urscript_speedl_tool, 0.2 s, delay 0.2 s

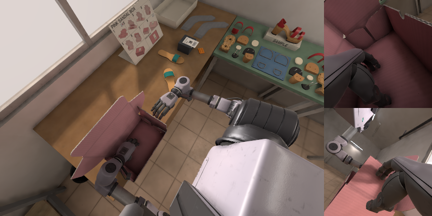R -2 621 195, -49 63 -60, -40 -78 -49, 67, tips 15 6 125, 24 89 125, 5 87 125, -14 88 122, -37 88 110. L -173 754 16, 0 100 1, -40 1 -92, 74, tips 16 -1 124, 24 -89 126, 5 -91 125, -15 -92 122, -37 -89 109. Base. Camera 1591, 0 93 36, 100 0 0

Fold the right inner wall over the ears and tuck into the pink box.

speedl(in_tool([-0.035, 0.003, 0.153, 0.85, 0.04, -0.09]), a=5) # right
rq_move(78) # right
set_thumb([0.000, 0.000, 0.000]) # right
set_index([0.001, -0.011, 0.000]) # right
set_middle([0.000, 0.000, 0.000]) # right
set_ring([0.000, 0.000, 0.000]) # right
set_little([0.000, 0.000, 0.000]) # right
speedl(in_tool([0.000, 0.000, 0.000, 0.00, 0.00, 0.00]), a=5) # left
rq_move(62) # left
set_thumb([0.000, 0.000, 0.000]) # left
set_index([0.000, 0.000, 0.000]) # left
set_middle([0.000, 0.000, 0.000]) # left
set_ring([0.000, 0.000, 0.000]) # left
set_little([0.000, 0.000, 0.000]) # left
set_base([0.000, 0.000, 0.00])
